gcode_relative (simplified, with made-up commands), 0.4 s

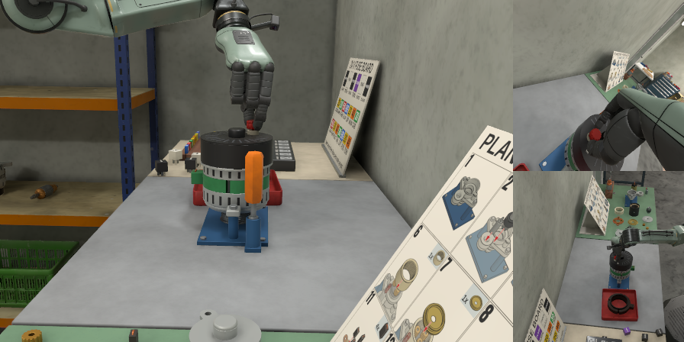R 641 -169 199, 0 1 -100, -16 -99 -1, 14, tips 20 33 148, 21 78 150, 8 53 81, -13 50 72. Base. Camera 238 -950 323, 45 86 -25, 89 -46 2

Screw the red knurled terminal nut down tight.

G91 G1 X0.3 Y0.1 Z0.0 A-0.2 B0.2 C31.6 S14.3
M100 (index) 0.5 1.0 0.1
M100 (middle) 0.0 -2.0 4.6
M100 (ring) 0.0 -0.9 5.3
